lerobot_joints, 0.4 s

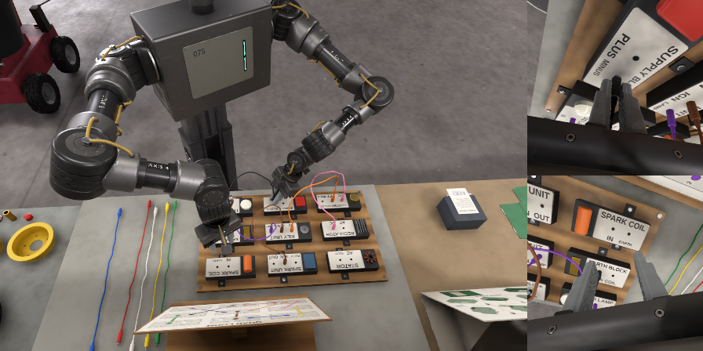R joints 102 29 -122 109 -62 2 -14, 491 -227 202, 0 0 -100, 3 -100 0, 44. L joints 69 23 -108 108 -45 -17 65, 378 34 71, -7 -43 -90, 99 -17 0, 11. Torso joints 905. Base. Camera 891 -348 1032, -52 34 -79, 55 84 0
{"right_j1.pos": 102.2, "right_j2.pos": 28.7, "right_j3.pos": -122.3, "right_j4.pos": 108.7, "right_j5.pos": -61.7, "right_j6.pos": 2.0, "right_j7.pos": -14.1, "right_grip.pos": 40, "left_j1.pos": 69.2, "left_j2.pos": 22.6, "left_j3.pos": -107.9, "left_j4.pos": 108.1, "left_j5.pos": -44.9, "left_j6.pos": -16.9, "left_j7.pos": 64.8, "left_grip.pos": 10, "t1.pos": 905.2, "forward.pos": 0.0, "left.pos": 0.0, "turn_left.pos": 0.0}

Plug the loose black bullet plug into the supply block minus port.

{"right_j1.pos": 102.1, "right_j2.pos": 28.7, "right_j3.pos": -122.4, "right_j4.pos": 108.3, "right_j5.pos": -61.7, "right_j6.pos": 2.2, "right_j7.pos": -14.4, "right_grip.pos": 40, "left_j1.pos": 67.8, "left_j2.pos": 22.5, "left_j3.pos": -108.2, "left_j4.pos": 106.4, "left_j5.pos": -43.7, "left_j6.pos": -17.2, "left_j7.pos": 63.2, "left_grip.pos": 0, "t1.pos": 904.6, "forward.pos": 0.0, "left.pos": 0.0, "turn_left.pos": 0.0}
